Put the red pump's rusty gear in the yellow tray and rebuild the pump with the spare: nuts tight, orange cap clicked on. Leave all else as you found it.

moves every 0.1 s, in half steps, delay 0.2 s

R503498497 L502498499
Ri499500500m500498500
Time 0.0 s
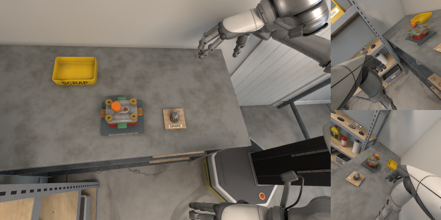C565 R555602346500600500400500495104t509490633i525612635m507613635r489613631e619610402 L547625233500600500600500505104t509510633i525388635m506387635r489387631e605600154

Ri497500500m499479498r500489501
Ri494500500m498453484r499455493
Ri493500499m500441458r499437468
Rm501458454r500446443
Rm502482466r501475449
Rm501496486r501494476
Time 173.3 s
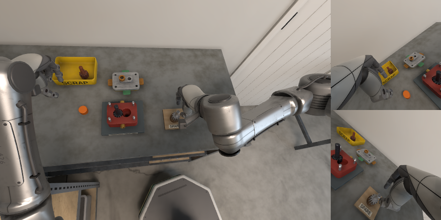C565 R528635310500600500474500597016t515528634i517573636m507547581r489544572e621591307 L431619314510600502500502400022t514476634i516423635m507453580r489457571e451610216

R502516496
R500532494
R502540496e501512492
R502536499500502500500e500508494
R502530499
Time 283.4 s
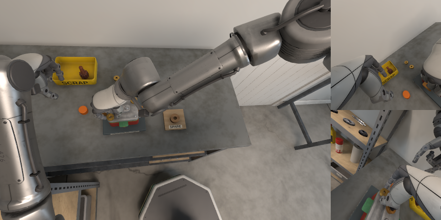C565 R467643302500600500402500481010t516533635i516571635m507547580r490544571e566544309 L431619314510599501499501400029t513480634i516418636m507453580r489456571e451610217

Rt509555463i513447462m500500496r500500497
Rt509555463i513447462m500500497r500500497
Rt508553464m500500497r500500497
R499496493500510500500t508551466i513444463m500500497r500500497
R498496491500530500500t507549467i513443462m500500497r500500497
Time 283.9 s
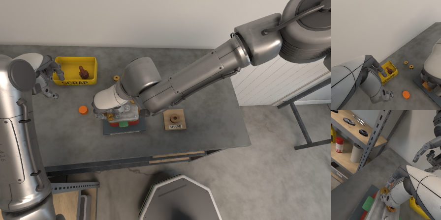C565 R468643302500600500402500481005t517538633i516573634m507547575r490544566e566544309 L432619315510599501499501400029t513480634i516418636m507453580r489456571e451610217

R498494494500546500500t507549467m500500497r500501497
R498494494501556502500t507550467m500500497r500501497
R498494494501564502500t507550467i513443463m500500497
R496494495501570502500t507550467m500501497r499501498e507566481
R497494497501568502500t507550467
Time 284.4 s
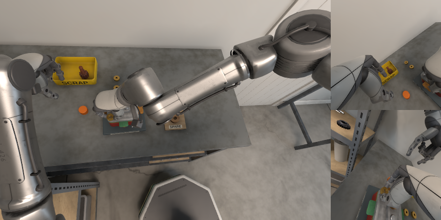C565 R468643301501600500402501520005t517538633i517573634m507547570r490545562e574561310 L431619315510599501499501400029t513480634i516418636m507453580r489456571e451610217

R496494498501548502500t507550466m500501499r500502499
R497494500501522502500t507550466m500501499
Rt507550466
Rt507550466
R497494500501504502500t507550466
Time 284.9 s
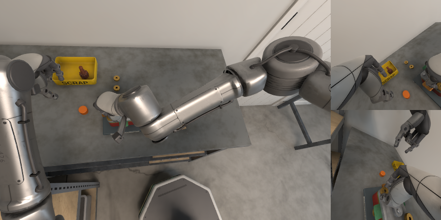C565 R468643301501600500414501551006t517538633i517573634m507548568r489547560e574568307 L431619314510599501500501400029t513480634i516418636m507453580r489456571e451610217

R497494500501526502500t507550466
R497494500500552500500t507550466e472520474
R497494500500548500500t507550466
Rt507550466
Rt507550466
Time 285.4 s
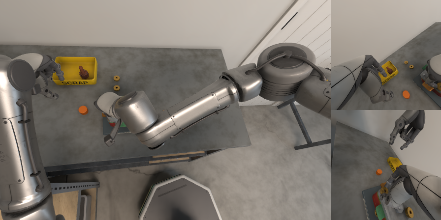C565 R468643301501600500429501570006t517538633i517573634m507549567r489547560e571571304 L431619314510599501500501400029t513480634i516418636m507453580r489456571e451610217

Rt507550466
R498494501501504502500t507550466i512443462
R498494501501526502500t507550466
R498494501501552502500t507550466
R497494500501548502500t507550467i512443463
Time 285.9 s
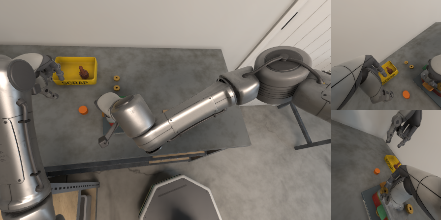C565 R468643301500600500434500575006t517538633i517572633m507549567r489547560e570573303 L431619314510599501500501400029t513480634i516418636m507453580r489456571e451610217

Rt507550466e476502481
R493494498500506500500t508551464i512446465
Rt508551465i512446466
Rt508550465
Rt506545472i510452473
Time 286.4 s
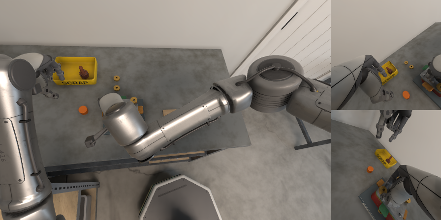C565 R468643301501600500452501587005t517539633i516571633m507549567r489547560e566574299 L432619314510599501499501400029t513480634i516418636m507453580r489456571e451609217

Rt502521492i504477493
Rt500500499i500501500
Rt500500499
hold
Rt501503499i500501500
Rt500502499i500502500
Rt500501499i500504500
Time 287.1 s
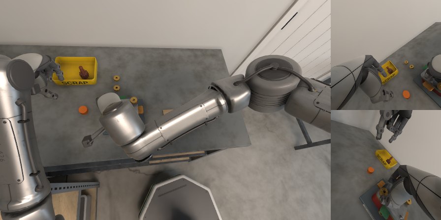C565 R467643301501600500451500587011t516533633i516572633m507549567r489547560e565574299 L431619314510599501500501400029t513480634i516418636m507453580r489456571e451610217

hold
Ri500501500
Ri500498500
R503498500500476500500t500502499i500497500
R503498500500446500500t501503499i500497500
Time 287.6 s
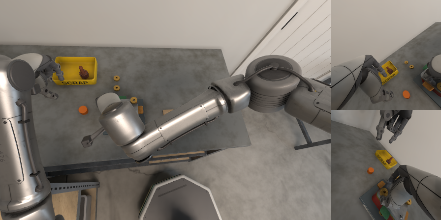C565 R467643301500600500452500587013t516533633i516576633m507549567r489547560e565574299 L431619314510599501500501400029t513480634i516418636m507453580r489456571e451610217

R504496502501426502500t501504499i500497500e540468542
R506496500500422503500t501505498
R504496502498446501500t501506498i500498500
R503498500498476501500t501506498
Rt501506498i500497499
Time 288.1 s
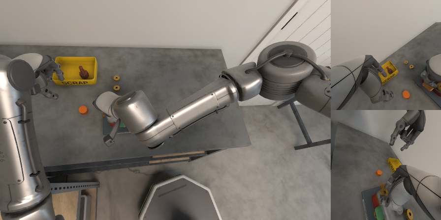C565 R467643301500600501415500553010t516534632i516573633m507549567r489547560e573568307 L431619315510599501499501400029t513480634i516418636m507453580r489456571e451609217

hold
Rt501507498
Ri500496499
hold
Ri501496499
Rt502508498i501495499
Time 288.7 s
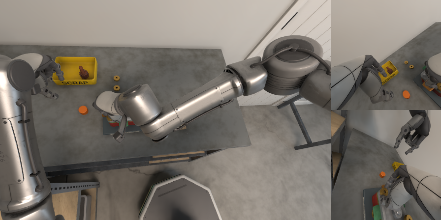C565 R467643301500600500413500549010t516534632i516572633m507549567r489547560e574568307 L431619314510599501499501400029t513480634i516418636m507453580r489456571e451609217

hold
Rt501505499i501499501m500498509r500497508
Rt502523493i504478494m500498510r500497509
Rt505541480i508458480m500499506r500498505
Rt508550469i510450469m500501498r500501498
Rt507550468m500500497r500500497
Rt508552466i511450467m500500497r500500497
Rt508551467i511449467m500500497r500501497
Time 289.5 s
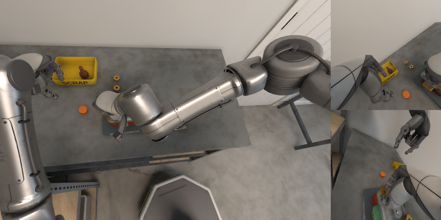C565 R467643301500600500413500549006t516536632i516571634m507547573r489545565e574568307 L431619314510599501499501400029t513480634i516418636m507453580r489456571e451609217

R498498501500516500500t507549468m500500497r500501497
R498498501500534500500t507548468m500500497r500501497
R498498501500546500500t507548468m500501498r500501498e475518477
R498498501500548500500t508549468m500501498
R498498501502536499500t507549468
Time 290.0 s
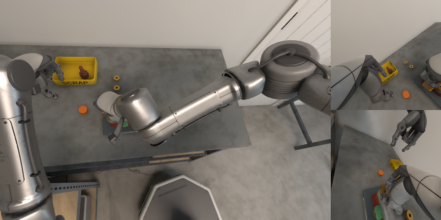C565 R468642301500600499424500565006t517538632i517572633m507547569r489546561e572570305 L431619314510599501500501400029t513480634i516418636m507453580r489456571e451609217

Rt508549467m500501499
Rt508549467
R500498500501502502500t508549467
Rt508549467
Rt508549467
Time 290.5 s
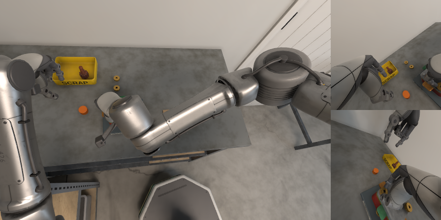C565 R468642301501600500434501575006t517538632i518572633m507549568r489546561e570572303 L431619314510599501499501400029t513480634i516418636m507453580r489456571e451609217

R498500501501504502500t508549467
R498500501501526502500t508549467
R498500501500552500500t508549467e461510468
R496500498500548500500t508549467i510449469
R495502497t508549467i510451470
Rt506543470i509454472
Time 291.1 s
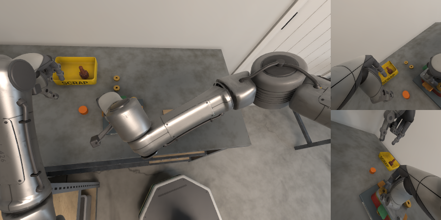C565 R468641301500600499451500587000t518543630i518567631m507549568r489546561e565573299 L432618314510599501499501400029t513480634i516418636m507453580r489456571e451609217

Rt507544469i509455471
Rt506544471e493498495 Lt500499500i500502500
Rt505536479i507462480m500499502r500500501 Lt500496500i500504500
Rt500511496i502484496m500498507r500498505e490490498 Lt500495500i501506499
Rt497486503i499507503m499499508r500500507 Lt500500501i500502500
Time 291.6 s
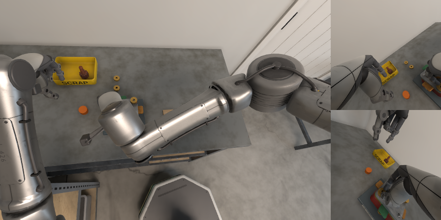C565 R468641302501600500456500590000t518543631i518566632m507549568r489546561e564572299 L432619314510599501499501400028t514480634i516419636m507453580r489456571e451609217

Rt497482503i499514503r500498509 Lt500499500
Rt496479503i498518503m500500503
Rt496478503i498515502m500500502
R502510490t496476503i499503500m500500502
Rt496475503i500498500m500500504
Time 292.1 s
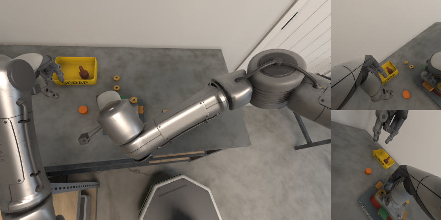C565 R467641302500600500456500590010t516536631i516579636m507547576r489544571e564570299 L431619315510599501500501400023t514477634i516422636m507453580r489456571e451609217

Rt498487501m500500502e495498497
R503496497t501504500m500500502
Rt501510500i500498500e493488501
R504494499i500499500
R503484500t501505500
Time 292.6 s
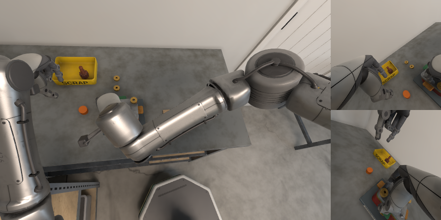C565 R467642301500600500456500590030t513517634i516579636m507547579r489544571e563570299 L431619314510599501500501400023t514477634i516422636m507453580r489456571e451609217

R503472497
R503454497501502502500 L511506509501504502500
R506440500500502503500e504468517 L523518523500510503500
R528438510498502504500 L538534541501516504500
R556446525498502504500 L547544554501516504500
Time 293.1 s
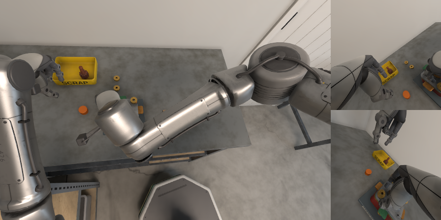C565 R467636301499600500457500590023t514524634i516578636m507547580r489544571e564565302 L432620316510600501498501400023t514477634i516422636m507453580r489456571e452610218

R581458535498504507500 L557550562501516504500
R594468540498504507500 L559552565501518504500
R599476541498504507500 L558554564502518506500
R599478541498504507500 L555554563502518506500
R598480539498504507500 L555554563501518504500
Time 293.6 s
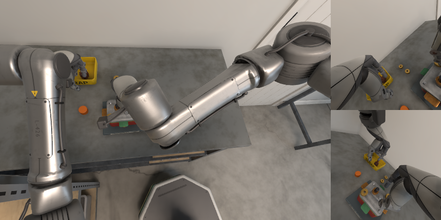C565 R483624309494600499459498591023t514524634i516578636m507547580r489544571e584562315 L444633331507600499482501402023t514477634i516422636m507453580r489456571e458609228

R598480539498504507500 L556552565501518504500
R596482541498504507500e608488523 L556554565502516506500
R594484540498504507500 L554550562502516506500
R580490534498504507500 L546542550502516506500
R562498523497504505500 L534530539502516506500
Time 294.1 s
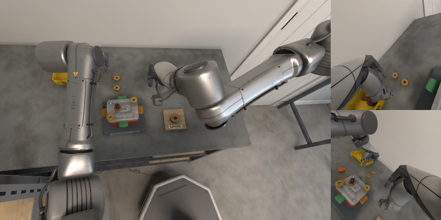C565 R507619319486599498463497593023t514524634i516578636m507547580r489544571e612561321 L458647348502600499467500406023t514477634i516422636m507453580r489456571e466605242

R536502511 L521518521503510503500
R513500502500502500500
hold
hold
hold
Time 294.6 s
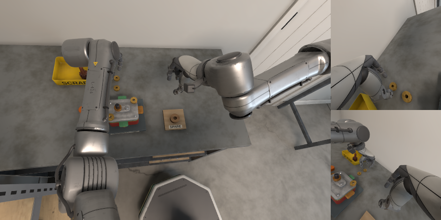C565 R518619324483598497465497594023t514524634i516578636m507547580r489544571e622561321 L464653355499600500459499409023t514477634i516422636m507453580r489456571e469602248

hold
hold
hold
hold
hold
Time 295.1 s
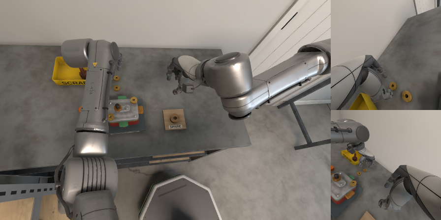C565 R518619324483599497465497594023t514524634i516578636m507547580r489544571e622561321 L464653355500600500459500409023t514477634i516422636m507453580r489456571e469602248

hold
R499500498 L500498497
R497500500
hold
L500498497
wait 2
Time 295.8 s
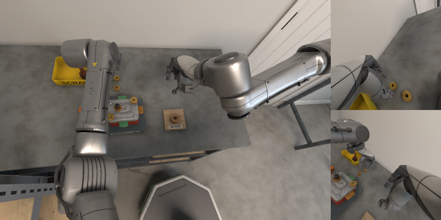C565 R517619324483599497465497594023t514524634i516578636m507547580r489544571e621561321 L463653355500600500459500409023t514477634i516422636m507453580r489456571e469602248

R502498499 L502520496
L502540496
L502542496
L503528497
L503514497
hold
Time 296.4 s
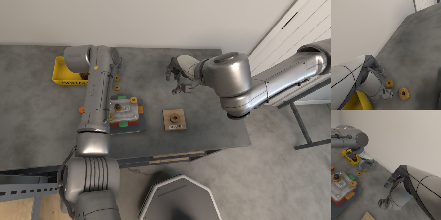C565 R517619324483599497465497594023t514524634i516578636m507547580r489544571e621561321 L463660355500600500459500409023t514477634i516422636m507453580r489456571e470603248

hold
hold
Lt500499500i500503500
Lt501495500i500506500
Lt501492500i500506500
Lt501491500i500507499
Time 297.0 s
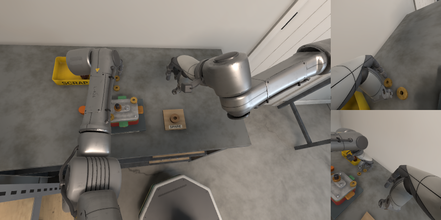C565 R517619324483599497465497594023t514524634i516578636m507547580r489544571e621561321 L463662355500600500459500409021t514475634i516424636m507453580r489456571e471603248

Lt500496500i500507499
Lt500497500i500505500
Lt500497499i501504499
Lt501489497i502510497m500500497r500500498
Lt502482494i503517494r500500497
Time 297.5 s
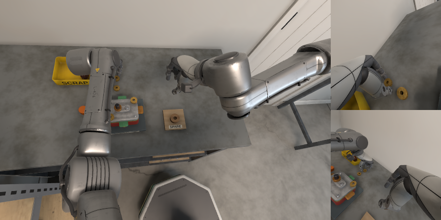C565 R517619324483599497465497594023t514524634i516578636m507547580r489544571e621561321 L463662355500600500459500409011t515469634i516430636m507453580r489456571e471603248

Lt502481494i503518494m500500496r500500497
L500494497t502481494i503519494m500500497r500500497
L502480499t501482494m500500497r500500497
L502460496t502482494m500500497r500500497
L503440482t502481494m500500497r500500497
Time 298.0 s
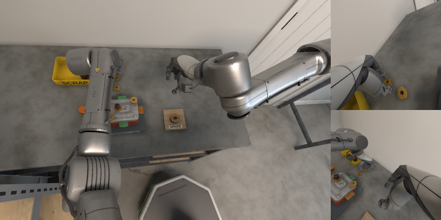C565 R517619324483599497465497594023t514524634i516578636m507547580r489544571e621561321 L463661355500600500459500409009t516467634i518431635m507453575r489456567e470603248

L503430460t502482494m500500497r500499497
L502432432t502482494m500500497r500499497
L501440409t502482494m500500497
L503448397t502482494m500500497r500499498e483538425
L503450397t502482494m500499498e487532427
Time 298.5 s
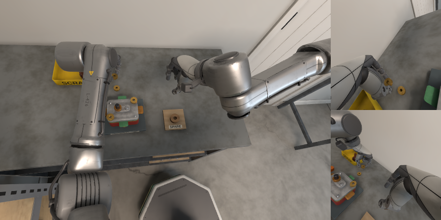C565 R517619324483599497465497594023t514524634i516578636m507547580r489544571e622561321 L464645343499600501459500409009t516467634i518431635m507453570r489455562e465609235

L504454398t502482494m500499498r500499499e486526430
L504462401t502482494r500499499
L504486425
L502510453
L501514480
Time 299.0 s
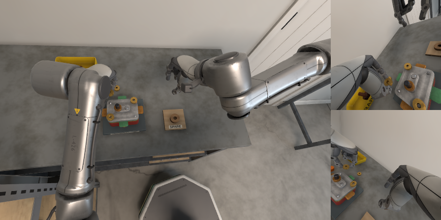C565 R517619324483599497465497594023t514524634i516578636m507547580r489544571e621561321 L464635320499600501459501409010t516467634i518431635m507452568r489454560e462616219

L502506493
hold
hold
hold
hold
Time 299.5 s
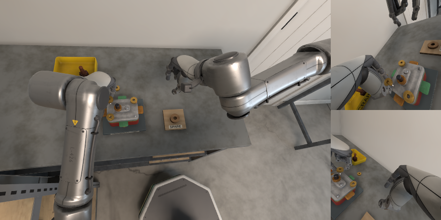C565 R517619324483599497465497594023t514524634i516578636m507547580r489544571e621561321 L464638316500600500459500409009t516467634i518431635m507452568r489454560e462618214

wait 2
L502498499
L502500499
L499508498
L499516498
L499518498
L502514499500502500500
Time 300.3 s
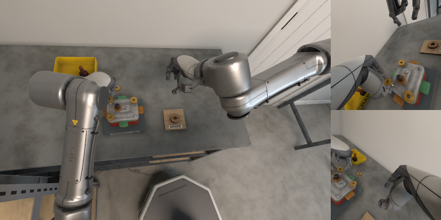C565 R517619324483599497465497594023t514524634i516578636m507547580r489544571e621561321 L464639316500600500459500409009t516467634i518431635m507452568r489454560e462618213

L502508499500514500500
L502502499500526500500
L502498499500532500500
L502498499500534500500
L502498499500536500500
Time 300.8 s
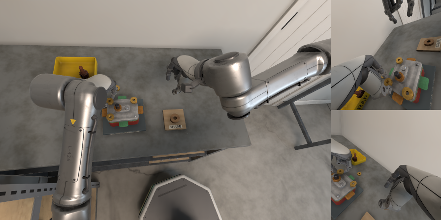C565 R517619324483599497465497594023t514524634i516578636m507547580r489544571e621561321 L464642316500600500448500414010t516467633i518431635m507452568r489454560e459616214

L502498499500534500500
L502498499500534500500
L502498499500532500500
L502498499500520500500
L502498499500508500500
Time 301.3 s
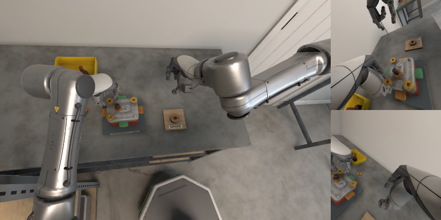C565 R517619324483599497465497594023t514524634i516578636m507547580r489544571e621561321 L464642316500600500425500434010t516467633i518431635m507452568r489454560e453610218

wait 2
Lt503486496i501514495
Lt501495499i500505499
Lt500501500i500499500
hold
Lt500501500i501499500
hold
